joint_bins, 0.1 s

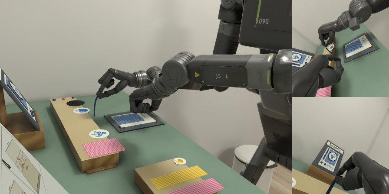R joints -2 7 2 100 -17 -9 29, 542 -267 125, 80 -1 -60, 59 -11 80, 0, tips 15 38 124, 17 50 125, 6 44 66, -10 41 59, -21 41 53. L joints 63 18 -85 81 78 -40 -19, 465 -79 88, 3 -11 -99, -25 96 -12, 0, tips 33 -78 95, 29 -109 121, 5 -41 64, -10 -38 59, -22 -38 55. Torso joints 397. Base. Camera 810 545 402, -46 -83 -32, -88 47 4

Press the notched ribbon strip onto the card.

116 117 131 133 124 143 124 0 128 128 128 128 128 128 128 128 128 128 128 128 128 128 128 128 120 130 114 133 128 119 0 128 128 128 128 128 128 128 128 128 128 128 128 128 128 128 128 128 128 128
